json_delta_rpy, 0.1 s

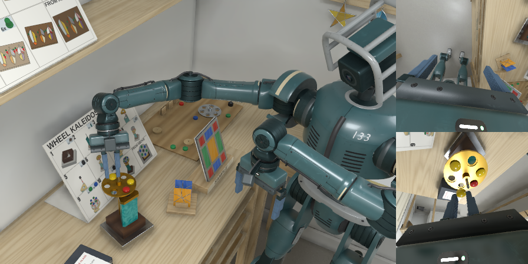R 571 -441 239, 21 38 -90, -87 49 0, 20. L 415 -31 339, 0 0 -100, 0 -100 0, 110. Base. Camera 1119 415 1145, -58 -55 -60, -72 69 6

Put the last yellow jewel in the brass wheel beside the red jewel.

{"right": {"position": {"x": 2.5, "y": 5.4, "z": -8.2}, "grip": 0.13}}
